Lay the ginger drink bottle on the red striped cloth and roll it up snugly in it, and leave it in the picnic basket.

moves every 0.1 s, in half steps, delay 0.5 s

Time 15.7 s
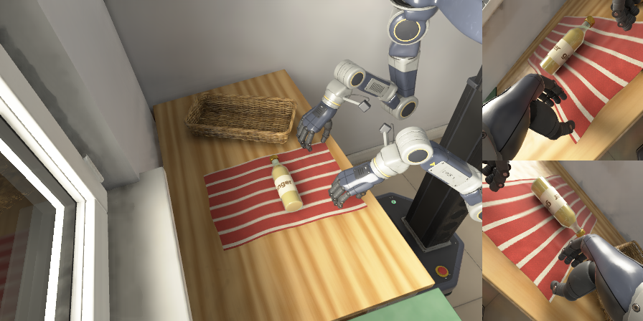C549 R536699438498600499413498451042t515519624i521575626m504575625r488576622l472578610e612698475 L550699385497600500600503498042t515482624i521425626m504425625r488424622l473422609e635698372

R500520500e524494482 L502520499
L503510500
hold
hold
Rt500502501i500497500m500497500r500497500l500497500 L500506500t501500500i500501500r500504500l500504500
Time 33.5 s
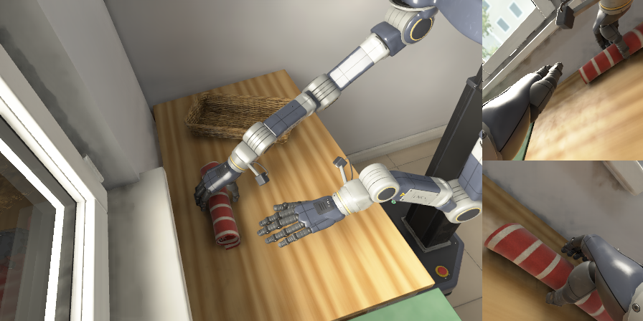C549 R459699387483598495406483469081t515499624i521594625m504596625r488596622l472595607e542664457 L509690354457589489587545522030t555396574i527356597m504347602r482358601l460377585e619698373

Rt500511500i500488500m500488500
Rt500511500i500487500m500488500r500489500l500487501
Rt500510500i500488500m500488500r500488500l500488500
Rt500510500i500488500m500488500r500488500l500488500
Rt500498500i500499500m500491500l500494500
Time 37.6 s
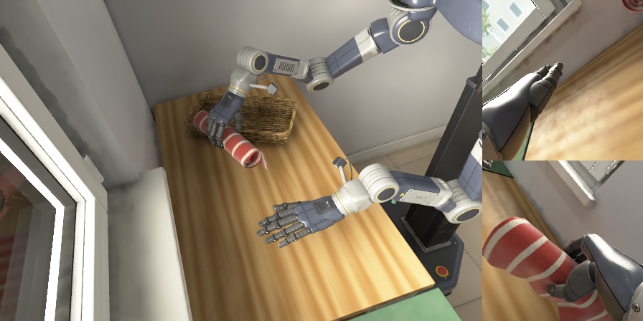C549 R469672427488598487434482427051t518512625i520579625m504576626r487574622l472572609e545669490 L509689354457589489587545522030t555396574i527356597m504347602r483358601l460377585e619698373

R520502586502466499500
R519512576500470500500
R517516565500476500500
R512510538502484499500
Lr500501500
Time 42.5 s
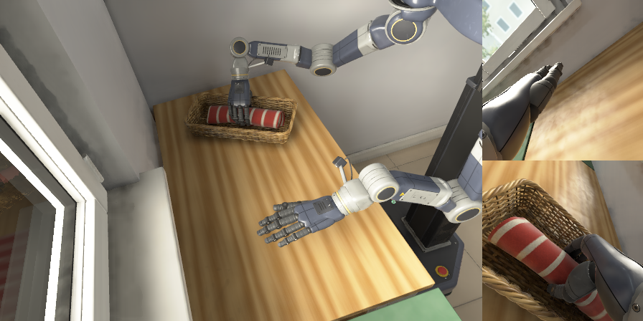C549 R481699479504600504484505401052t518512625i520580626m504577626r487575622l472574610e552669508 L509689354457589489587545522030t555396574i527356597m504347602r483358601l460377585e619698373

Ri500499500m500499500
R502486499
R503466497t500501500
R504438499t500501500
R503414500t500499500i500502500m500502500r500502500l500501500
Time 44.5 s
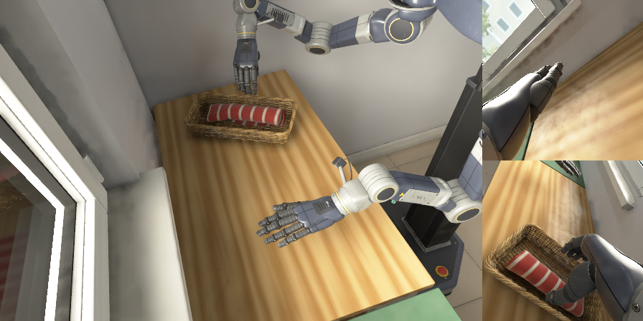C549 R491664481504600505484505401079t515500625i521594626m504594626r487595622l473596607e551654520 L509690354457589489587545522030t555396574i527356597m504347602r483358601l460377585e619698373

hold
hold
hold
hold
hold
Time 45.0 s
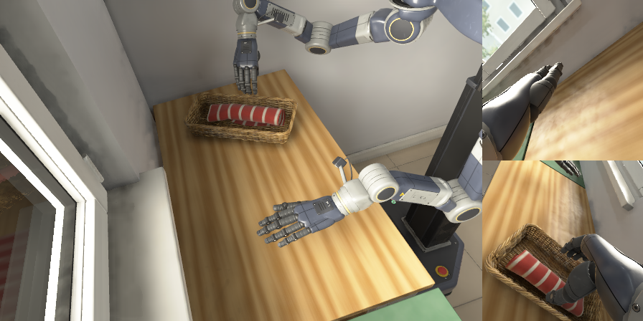C549 R491664482504600505484505401079t515500625i521594626m504594626r487595622l473596607e551654520 L509690354457589489587545522030t555396574i527356597m504347602r483358601l460377585e619698373

hold
hold
hold
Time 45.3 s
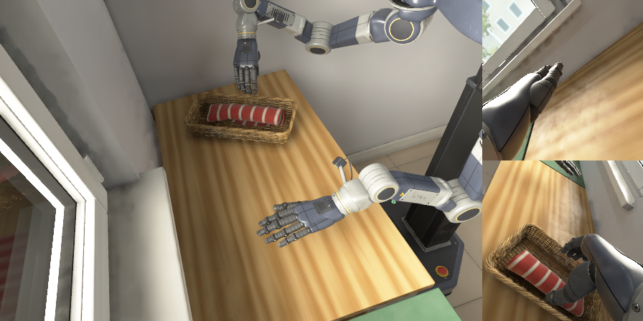C549 R491664482504600505484505401079t515500625i521594626m504594626r487595622l473596607e551654520 L509690354457589489587545522030t555396574i527356597m504347602r483358601l460377585e619698373

hold
hold
hold
hold
hold
Lr500501500
Lr500497496
done
